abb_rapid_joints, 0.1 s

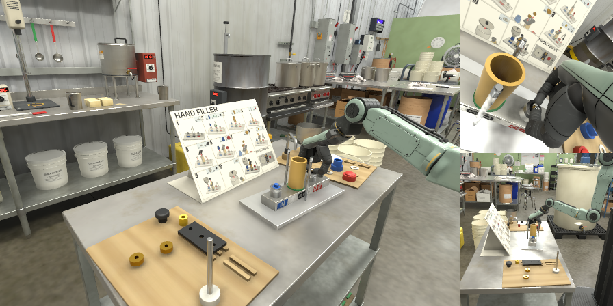R joints 17 -2 108 4 -70 -7, 550 -112 73, 0 0 -100, 98 -18 0, 3, tips 22 38 129, 24 68 131, 8 53 78, -13 50 69. Torso joints 789. Base. Camera 121 613 437, 71 -60 -36, -64 -77 3
MoveAbsJ [17.4,-1.8,107.8,4.4,-69.5,-7.4], vmax, fine, tool0;
g_MoveTo 3.5;
Set_thumb [22.2,37.9,128.9];
Set_index [24.5,67.6,130.7];
Set_middle [8.2,53.4,77.6];
Set_ring [-13.4,50.4,68.8];
Set_torso [788.8];
Set_base [0.0,0.0,0.0];

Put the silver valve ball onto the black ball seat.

MoveAbsJ [17.6,-1.8,107.8,4.8,-69.5,-8.1], vmax, fine, tool0;
g_MoveTo 0.0;
Set_thumb [22.3,39.9,127.9];
Set_index [24.5,65.6,129.7];
Set_middle [8.2,53.4,77.5];
Set_ring [-13.4,50.4,68.7];
